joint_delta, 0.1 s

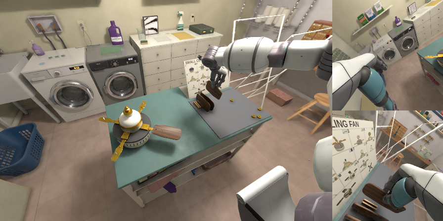R joints 115 68 -118 90 60 -88 117, 667 -650 181, -1 0 -100, -2 -100 0, 0, tips 21 47 153, 33 68 154, 9 67 155. L joints 13 84 46 125 89 -98 31, 454 477 558, 0 0 -100, -100 0 0, 119, tips 21 14 152, 30 -130 154, 6 -130 154. Torso joints 530. Base. Head -25 46. Camera 149 -34 687, 63 -29 -72, -42 -91 0

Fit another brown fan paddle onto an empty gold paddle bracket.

R498501521488552504495500t502517494i498492497m499491496 B500500500 E500500
